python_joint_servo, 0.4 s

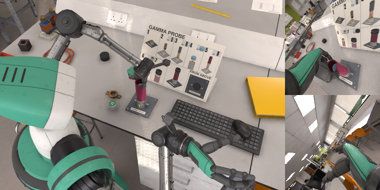R joints 31 43 1 139 135 102 -59, 390 -454 438, 83 -54 17, -56 -82 10, 96, tips 15 -12 123, 21 106 124, 4 106 125, -13 107 122, -28 104 102. L joints 136 17 -123 102 106 -98 145, 449 106 176, 1 -1 -100, -23 -97 1, 27, tips 18 -18 124, 15 -75 125, 7 -45 62, -10 -43 56, -22 -41 51. Torso joints 288. Base. Camera 52 -539 1019, 33 53 -78, 82 -56 -4
right.servo_j([0.546, 0.748, 0.012, 2.432, 2.351, 1.780, -1.033])
right.gripper.move(0.096)
right.move_thumb(0.015, -0.012, 0.123)
right.move_index(0.021, 0.106, 0.124)
right.move_middle(0.004, 0.106, 0.125)
right.move_ring(-0.013, 0.107, 0.122)
right.move_little(-0.028, 0.104, 0.102)
left.servo_j([2.372, 0.297, -2.148, 1.776, 1.842, -1.705, 2.528])
left.gripper.move(0.027)
left.move_thumb(0.018, -0.018, 0.124)
left.move_index(0.015, -0.075, 0.125)
left.move_middle(0.007, -0.045, 0.062)
left.move_ring(-0.010, -0.043, 0.056)
left.move_little(-0.022, -0.041, 0.051)
torso.move(0.288)
base.move(0.000, 0.000, 0.000)

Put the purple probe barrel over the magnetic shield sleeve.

right.servo_j([0.545, 0.748, 0.014, 2.433, 2.352, 1.779, -1.033])
left.servo_j([2.397, 0.351, -2.137, 1.866, 1.759, -1.640, 2.410])
left.gripper.move(0.012)
left.move_thumb(0.020, -0.044, 0.118)
left.move_index(0.018, -0.048, 0.118)
left.move_middle(0.007, -0.044, 0.063)
left.move_little(-0.021, -0.041, 0.052)
base.move(0.000, 0.000, -0.001)
